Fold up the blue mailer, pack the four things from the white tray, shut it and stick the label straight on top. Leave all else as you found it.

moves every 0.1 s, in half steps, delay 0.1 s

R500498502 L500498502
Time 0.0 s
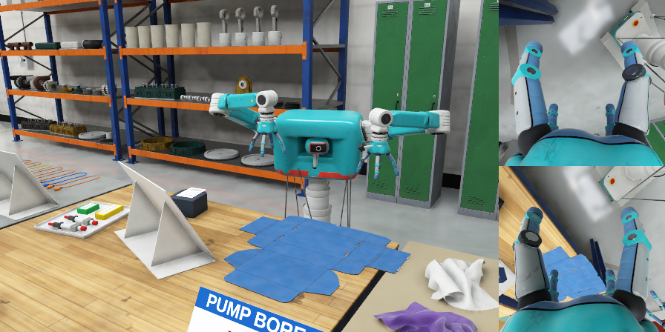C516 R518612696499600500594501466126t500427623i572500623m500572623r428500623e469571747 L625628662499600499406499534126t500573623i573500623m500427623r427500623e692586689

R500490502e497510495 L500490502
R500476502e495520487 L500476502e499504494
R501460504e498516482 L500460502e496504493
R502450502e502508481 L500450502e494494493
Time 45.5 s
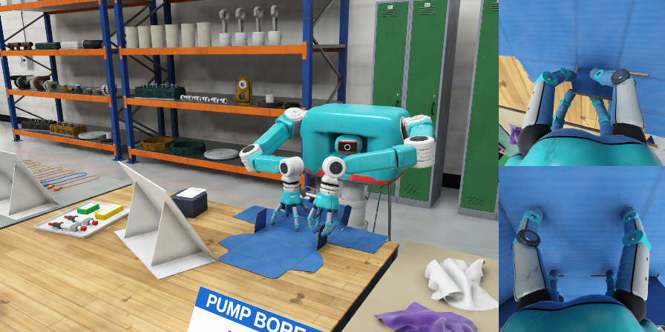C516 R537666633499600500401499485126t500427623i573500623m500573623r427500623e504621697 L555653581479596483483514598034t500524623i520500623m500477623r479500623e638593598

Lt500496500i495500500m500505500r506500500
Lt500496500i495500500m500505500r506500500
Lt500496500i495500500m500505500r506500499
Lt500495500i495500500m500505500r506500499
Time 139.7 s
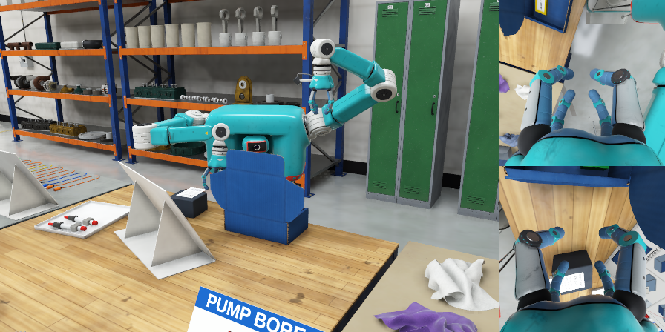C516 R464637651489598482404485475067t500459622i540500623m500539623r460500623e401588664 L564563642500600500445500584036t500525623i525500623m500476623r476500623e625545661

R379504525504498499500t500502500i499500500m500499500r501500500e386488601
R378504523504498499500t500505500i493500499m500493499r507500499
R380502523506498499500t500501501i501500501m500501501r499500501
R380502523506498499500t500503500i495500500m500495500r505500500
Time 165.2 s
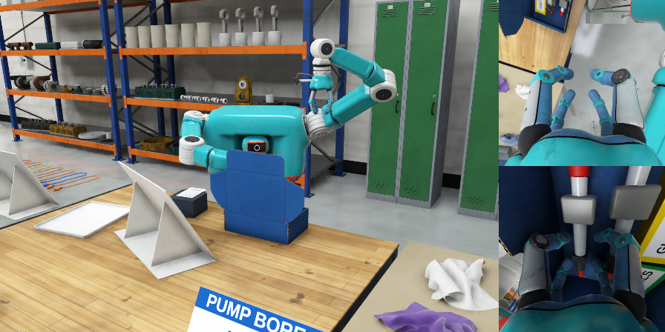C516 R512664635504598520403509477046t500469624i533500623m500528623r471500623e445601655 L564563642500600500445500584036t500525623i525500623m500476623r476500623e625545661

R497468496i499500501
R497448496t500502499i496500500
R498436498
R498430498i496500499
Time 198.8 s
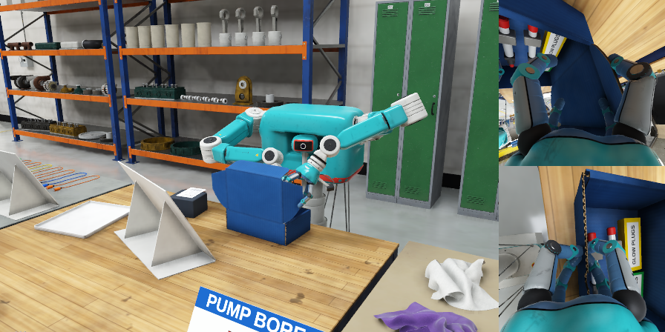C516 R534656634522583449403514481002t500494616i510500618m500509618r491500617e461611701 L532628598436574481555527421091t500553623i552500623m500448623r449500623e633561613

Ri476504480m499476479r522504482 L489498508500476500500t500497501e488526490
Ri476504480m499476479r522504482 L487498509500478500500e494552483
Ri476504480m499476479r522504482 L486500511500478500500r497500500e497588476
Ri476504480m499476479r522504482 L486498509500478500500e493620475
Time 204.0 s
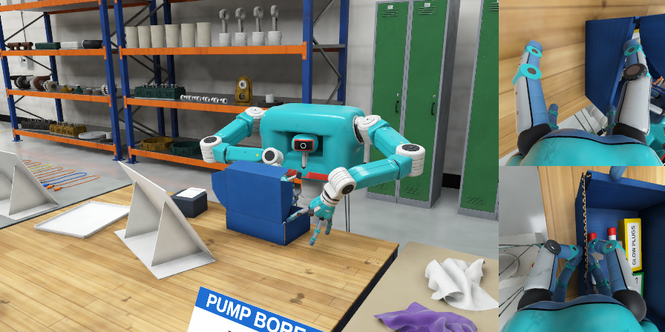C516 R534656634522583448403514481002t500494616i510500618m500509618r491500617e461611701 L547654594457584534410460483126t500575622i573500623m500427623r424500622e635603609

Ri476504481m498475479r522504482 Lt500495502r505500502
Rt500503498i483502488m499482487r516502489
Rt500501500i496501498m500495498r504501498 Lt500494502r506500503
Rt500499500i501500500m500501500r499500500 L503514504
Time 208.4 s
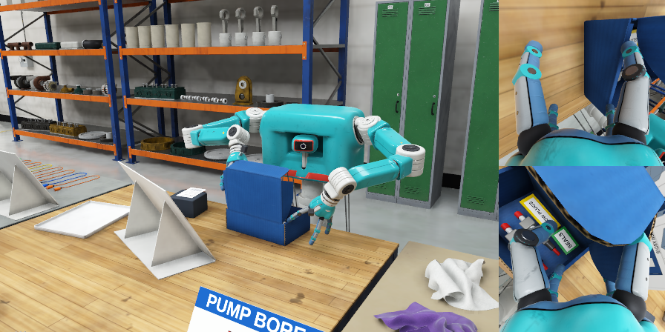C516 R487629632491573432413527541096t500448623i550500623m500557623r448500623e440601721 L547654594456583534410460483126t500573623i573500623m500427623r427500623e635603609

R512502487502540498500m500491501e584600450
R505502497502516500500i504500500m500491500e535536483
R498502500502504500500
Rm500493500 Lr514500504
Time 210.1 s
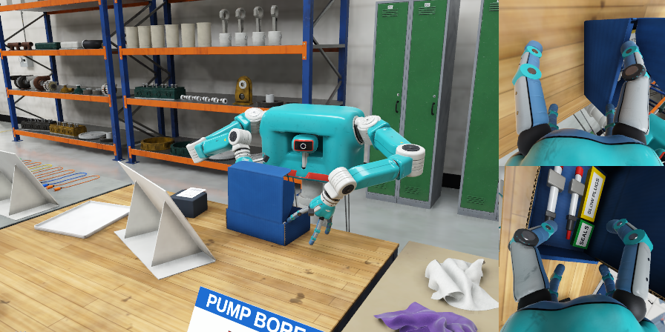C516 R497638640514585449418481446091t500448623i552500623m500551623r448500623e445615720 L547654594456583534410460483126t500572623i573500623m500427623r427500623e635603609

R471508488493402536500 Lt500491503
R462502494488402531500m500501500
R451500500482402530500m500503500 Lr515500504
R446494505470402535500m500504500
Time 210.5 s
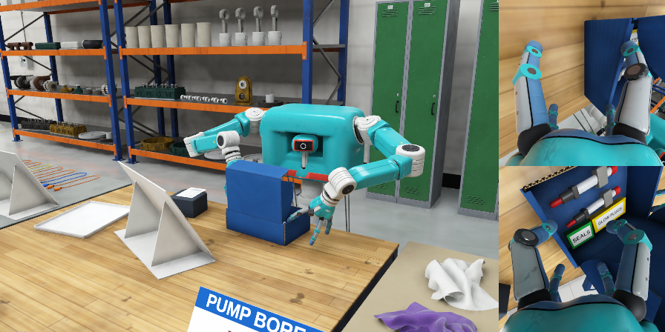C516 R491640639526588460482464409086t500448623i552500624m500547624r448500623e442610721 L547654594457583534410460483126t500573623i573500623m500427623r427500623e635603609

R442488506463402538500m500505500
R442480498460404543500m500506500
R446472487461404547500m500506499 Lt500491504
R456464476463404550500m500506499
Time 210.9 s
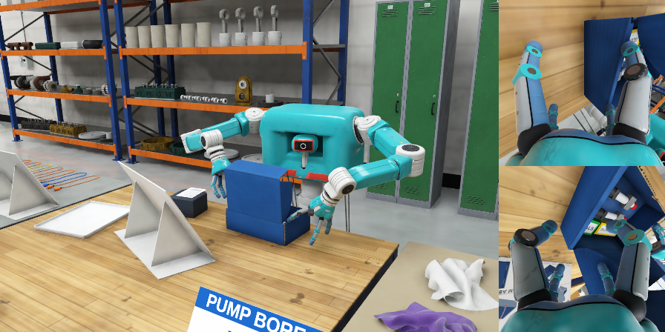C516 R479637639531586459556449435088t500448623i552500624m500549624r448500623e438607727 L547654595457583534410460483126t500573623i573500623m500427623r427500623e635603609

R467458468466406554500
R482454461468406555500
R494456462472410555500
R508462468476418552500
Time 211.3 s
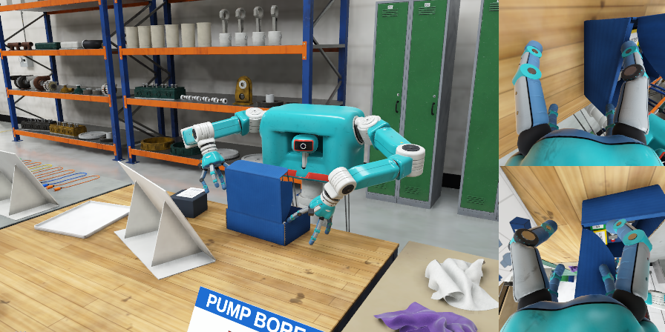C516 R471628633527587459596472504092t500448623i552500624m500553623r448500623e440601723 L547654595456583534410460483126t500573623i573500623m500427623r428500623e635603609

R512472477484438540500
R506484489492468520500
Rm500501500
Lt500490503r514500505
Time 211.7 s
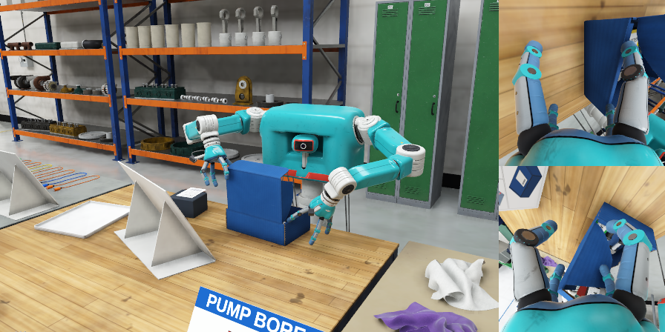C516 R473622628521589459587502549093t500448623i552500624m500554623r448500623e443596717 L547654594456583534410460483126t500573623i573500623m500427623r427500623e635603609

hold
Rm500499500
hold
R500502498 Lt500491502
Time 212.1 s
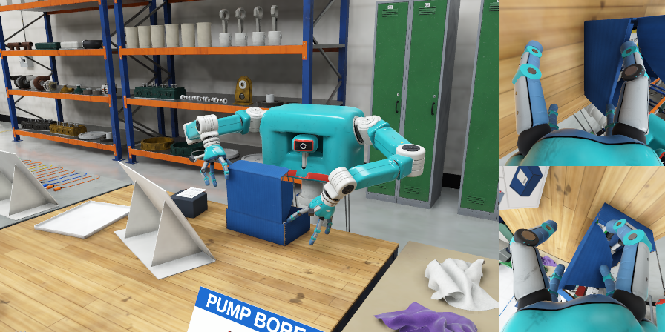C516 R472622628521589459587502549093t500448623i552500624m500554623r448500623e443596717 L547654594456583534410460483126t500572623i573500623m500427623r427500623e635603609

Rm500499500
Rm500498500
hold
Lt500491503r515500504
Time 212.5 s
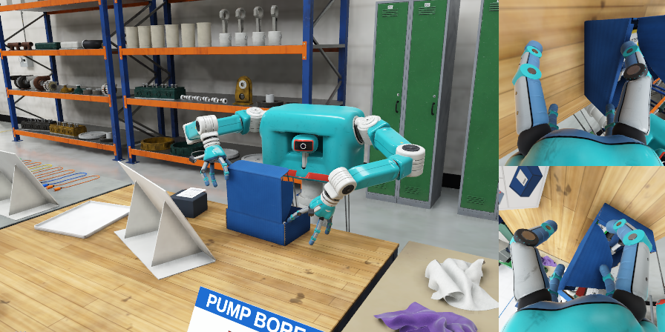C516 R472623628521589459587502549092t500448623i552500624m500553623r448500623e443596717 L547654594456583534410460483126t500572623i573500623m500427623r427500623e635603609

R502498500
R517496513501490496500
R535494530500480492500e491502514
R536500537489484504500
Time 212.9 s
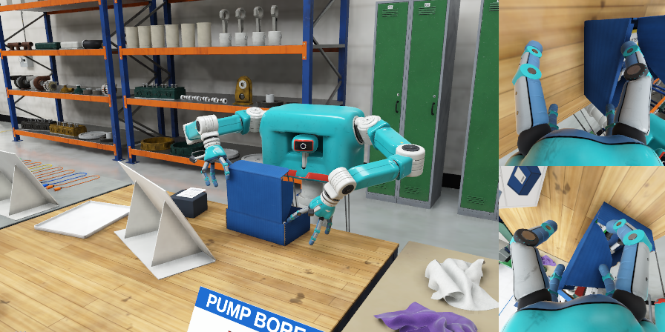C516 R475623630525588461584500554090t500448623i552500624m500551623r448500623e442596718 L547654594456583534410460483126t500573623i573500623m500427623r427500623e635603609

R532506536473494520500
R530512535468498525500m500501501 Lt500491504
R529514533471500526500t500497500i504500500m500504501r496500500
R530510535485506528500t500488500i512500500m500515500r486500500
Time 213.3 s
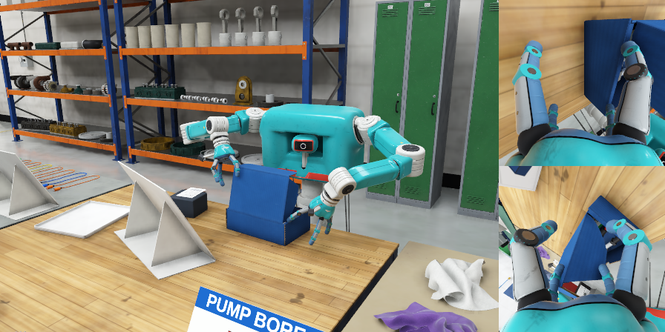C516 R481624637517584448581518556090t500448623i552500624m500551623r448500623e438598725 L547654595456583534410460483126t500573623i573500623m500427623r427500623e635603609

R530502539506512529500t500480500i520500500m500525498r475500498
R533490540537520531500i517500499m500526496r474500496
R532482538560526533500m500515497r481500495
R521484524546520525500t500497499m500500501r490500496 Lt500491503r514500505
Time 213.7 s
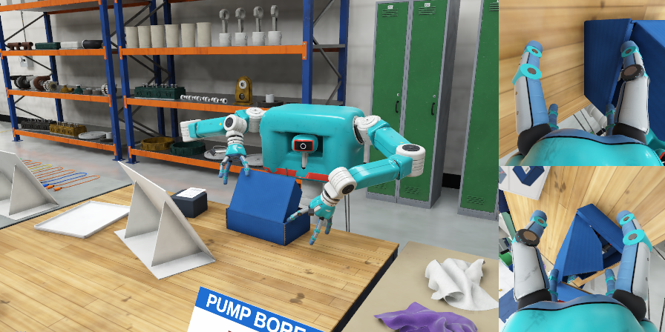C516 R486625645494587452579533551126t500429624i570500624m500575622r426500622e440593721 L547654595456583534410460483126t500573624i573500623m500427623r428500623e635603609

R508492511t500500499m500493503r497500499
Rt500501500m500494502r502500501
Rt500501500r505500503
R502496500506500501500t500500501r508500504
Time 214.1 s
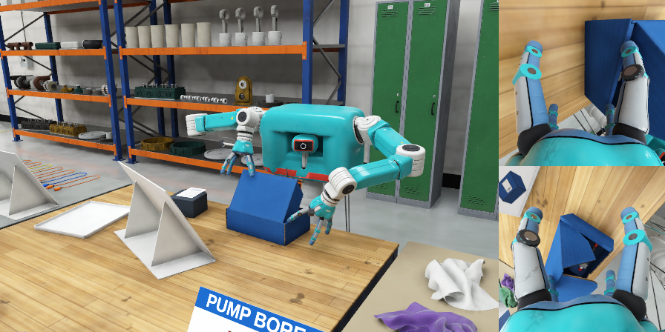C516 R488623649481594471581532550126t500428623i573500623m500574623r416500618e446587712 L547654594456583534410460483126t500573624i573500623m500427623r428500624e635603609

R516490507534514507500r509500504e540456455 Lt500491502r514500504
R535484513560532516500r511500505e585408425
R558488502543540510500r510500504e589410435
R571504488507542496500r509500503e563450460
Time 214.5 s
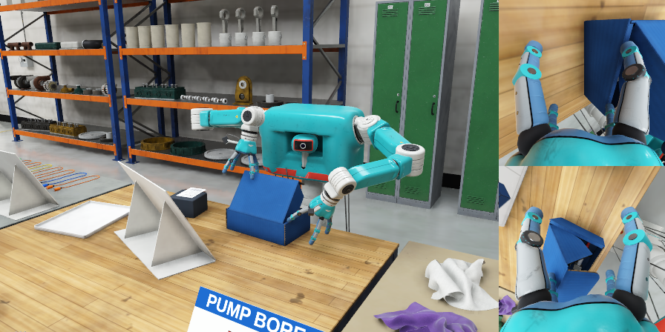C516 R492621651474596496585525546126t500427624i573500623m500573623r422500621e455576703 L547654594456583534410460483126t500572623i573500623m500427623r428500623e635603609

R575516477481538488500r506500502e538484476
R579520467471530486500t500500499e527504480 Lt500492503
R578520464467520486500e525510481
R574522464467512490500r501500500e530522476 Lr513500504
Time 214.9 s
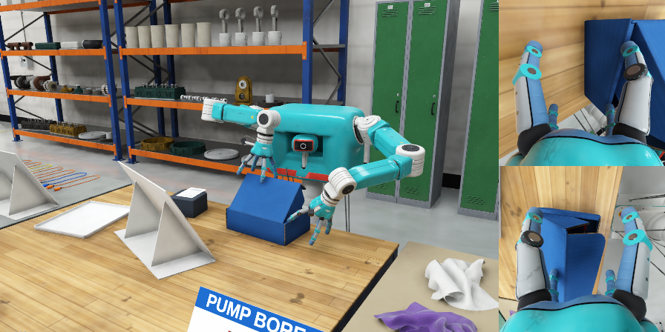C516 R508624646479598495596522518126t500428624i573500623m500573623r430500624e466570697 L547654594457583535410460483126t500572623i573500623m500427623r428500623e635603609

R568518464473506497500r500500499e539524472
R560512463482500502500r499500500
R536504476
R513500491498498500500
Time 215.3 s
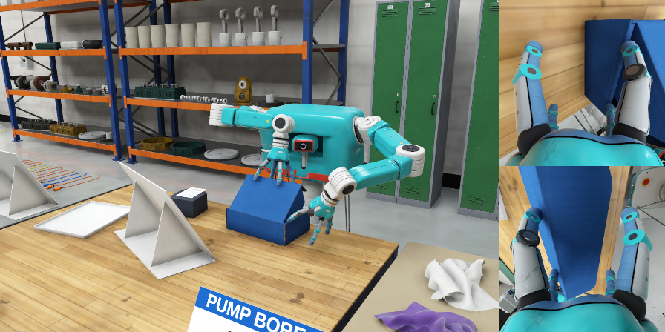C516 R523628637481595477597522508126t500427623i573500623m500573623r429500623e474574691 L547654594457583535410460483126t500573623i573500623m500427623r428500623e635603609

Rr501500501
Rt500501501
L503514504
L507498503
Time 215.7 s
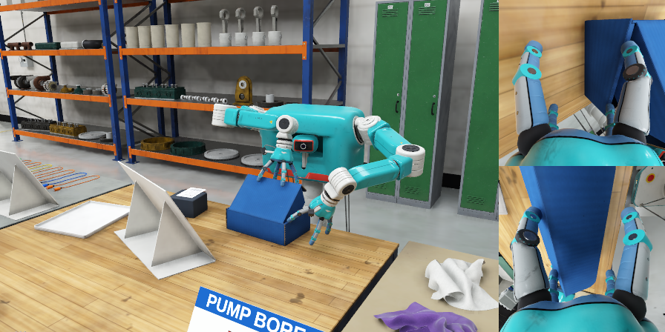C516 R525628636481595476597522508126t500427623i573500623m500573623r428500624e476574690 L547654594457583535410460483126t500573623i573500623m500427623r428500623e635603609

L513480502
Rr501500500 L515478515r509500502
L514486530t500501500r495500498e525482503
Rr500500499 L509506525t500506498r489500497e519494504
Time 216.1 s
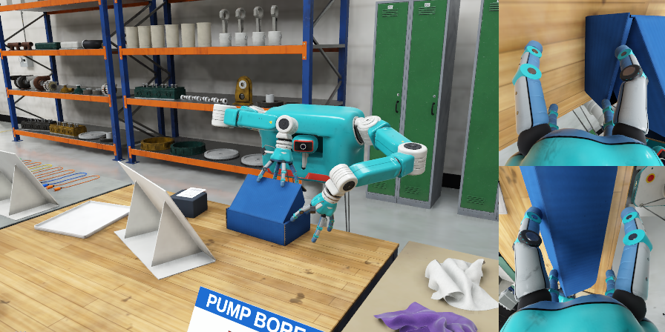C516 R524628636481595476597522509126t500427623i573500623m500573623r428500624e475574690 L549651596459584534409462483125t500565626i573500623m500427623r439500627e637601609

R503502504 L504520509t500507498r489500497e502508502
R508518511496500503500 L501524504t500505498r493500498e500512502
R514536518495502503500 L501522504t500503499r496500498
R500542502500502500500r501500501 L501520504
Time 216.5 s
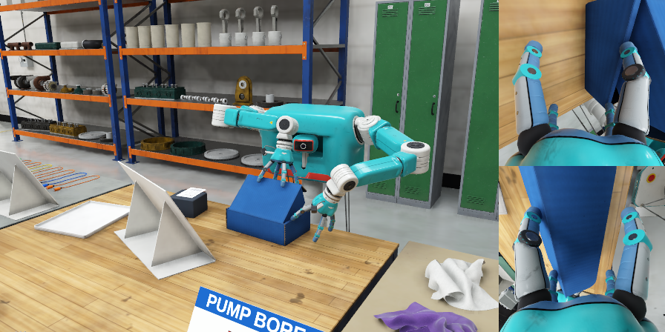C516 R525630637480595475597523508126t500427623i573500623m500573623r427500623e476575690 L551654598458584533409461483126t500572624i573500623m500427623r429500624e640601609

R481540479505500497500t500502501
R473530467505500495500
R473518467503500495500 Lr501500501
R470512463505500495500 Lt500498501
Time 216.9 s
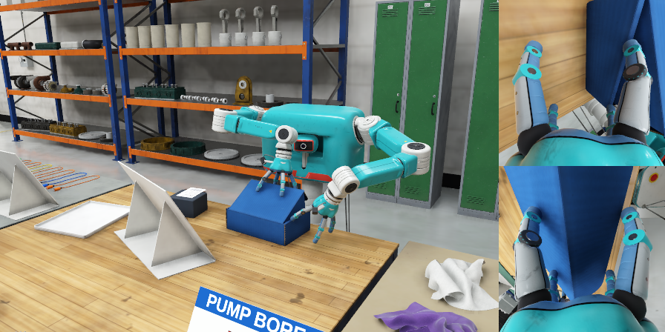C516 R523638634481595476597522508126t500427623i573500623m500573623r427500623e475580689 L551654598457584534410460483126t500575622i573500623m500427623r425500622e640602609

R467512460507500494500m500499500 Lt500497501r502500501
R476514472507500494500i499500501 Lr503500501
R489516488507500493500r499500500 Lt500496501
Rt500500499i498500501 L497512505499498494500t500496502r504500502
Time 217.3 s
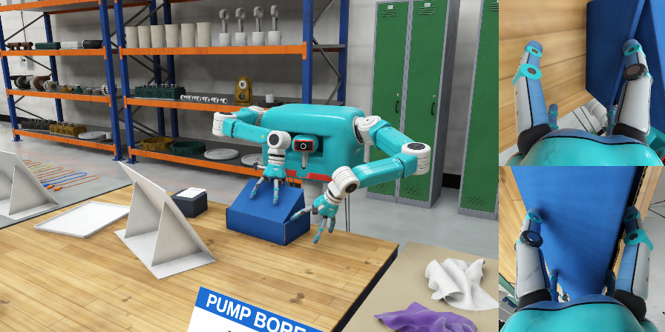C516 R517641627484597481598518509126t500428624i574500623m500574623r428500623e475583689 L551654598457584534410460483126t500575622i573500623m500427623r425500622e640602609

R500506500502500498500m500498501 Lt500496502
Ri497500501r501500500 Lt500495502
Rt500502501 Lt500495502r505500502
Rm500498501r502500500
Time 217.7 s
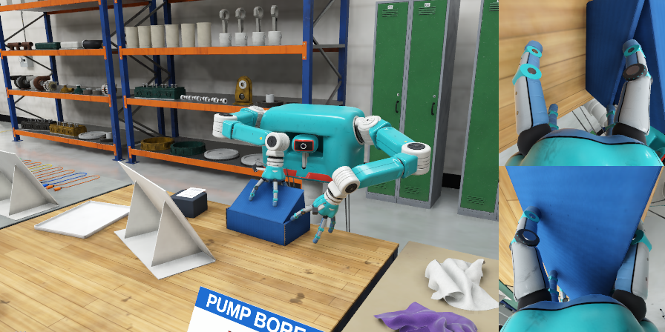C516 R517642627486598483598516509126t500426622i574500623m500573623r426500623e476585689 L551654598456583534410460483126t500574622i573500623m500427623r425500622e640602609

R503506505505500495500i497500501 Lt500495502
R509512513511500492500t500503502r502500501 Lt500494503r506500503
R514516520514500489500t500504502m500498501
R517516525514502489500r504500502
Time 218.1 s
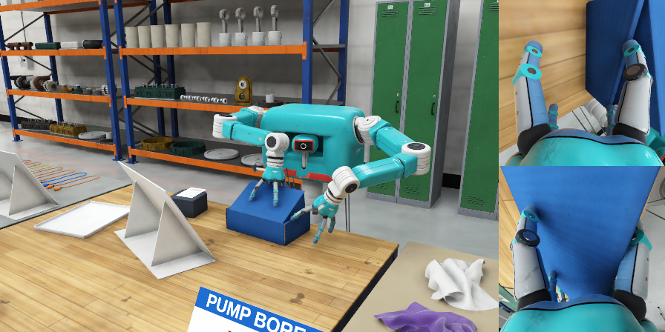C516 R518643628488598485599513510126t500424622i572500623m500572623r425500622e476585689 L551654598456583534410460483126t500574622i573500623m500427623r426500622e640602609

R520516529510502490500t500506502m500499500r505500502 Lt500494502r507500503
R524518530507500493500t500507503i501500500m500501500r505500502 Lt500494502
R522518528504500497500 Lt500494502
R522516528500500500500r503500501
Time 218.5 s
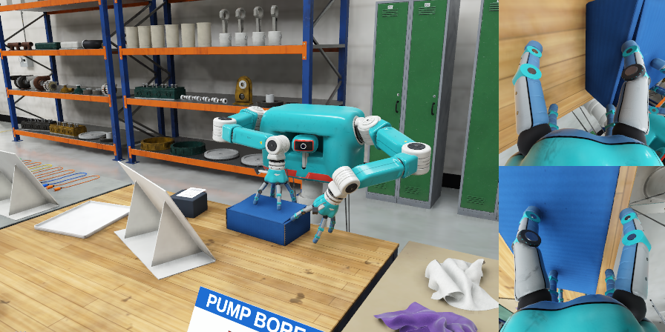C516 R522647633494600492599507510126t500427623i571500624m500571624r427500623e475589689 L551654598456583534410460483126t500573623i573500623m500427623r426500623e640602609

R522500528r502500501e498496500 Lr508500502
R522486530e500482500 Lt500493502
R528488535t500502500r499500500e500492500 Lr508500503
R530500539t500498499e500504500
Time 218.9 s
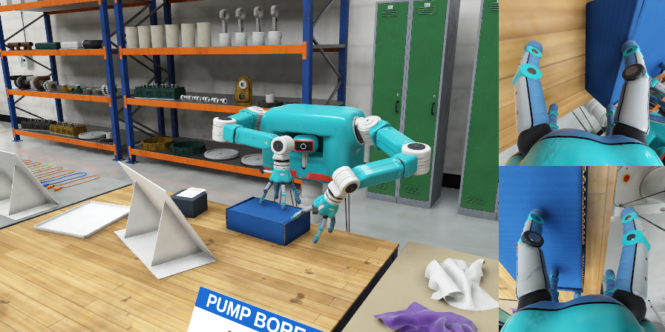C516 R527647639493599492599508510126t500431625i572500624m500573624r430500624e475587689 L551654598456583534410460483126t500573623i573500623m500427623r426500623e640602609

R522514528t500496498r498500499e500510500
R508520511e500510500 Lt500493503r508500503
R502514502 L499514504
R498510500
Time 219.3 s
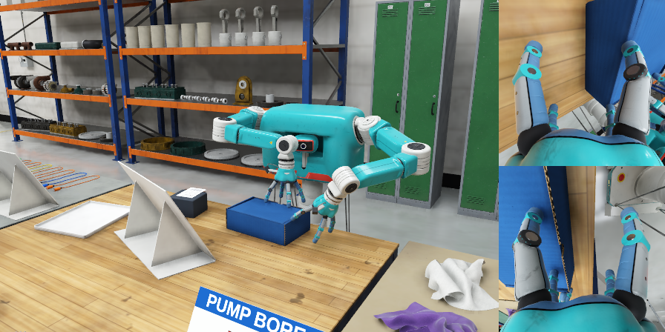C516 R531649645493599492599507510126t500427623i572500624m500573624r428500623e475589689 L551654598456583534410460483126t500573623i573500623m500427623r426500623e640602609

Lr508500503
hold
Rt500502501
Lr509500503
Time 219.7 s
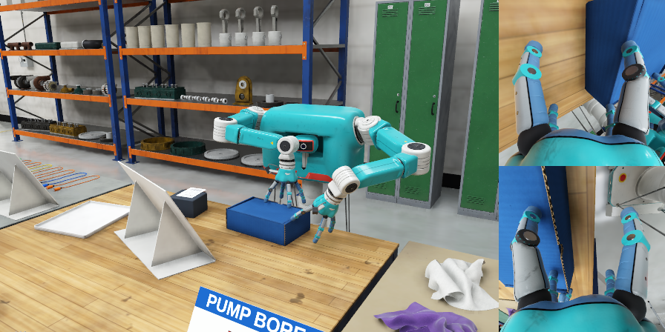C516 R532650645492599491599509510126t500426622i572500624m500573624r427500623e476588689 L551654598456583534410460483126t500573623i573500623m500427623r427500623e640602609

R496504499 L498512502t500492503
R496484499 L498492502
R496458499t500506501i497500499m500497499r504500500 L498466502t500492501i496500500m500504500r509500502
R498434500t500512500i489500499m500488499r512500500 L498440502t500489499i488500500m500512500r511500499
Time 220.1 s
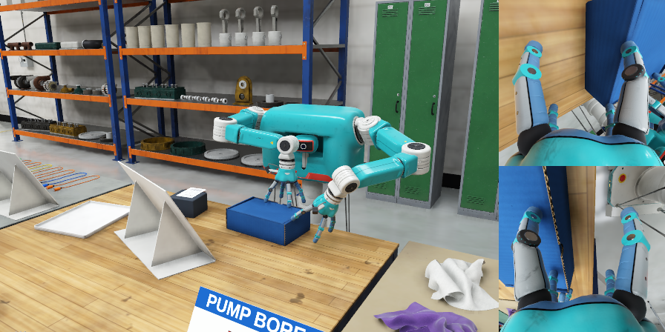C516 R531649645492599492599508510126t500427623i572500624m500573624r427500623e475588689 L551653598457584534410461482126t500571624i573500623m500427623r430500624e640602609

R497426507t500511500i489500500r512500500 L497422505495498497500t500493498i488500500m500512500
R463444530t500509500i489500500m500490500r511500500 L479432517484488491500t500493498i489500499m500511499r507500498
R424468556502500498500t500506500i488500500m500489500r511500500 L453448532468478482500t500495499i489500499m500511499r509500499
R402482571504500497500t500505500i489500500m500488500r512500500e403488567 L439454541459472480500t500495500i489500500m500512500r511500500e474466495
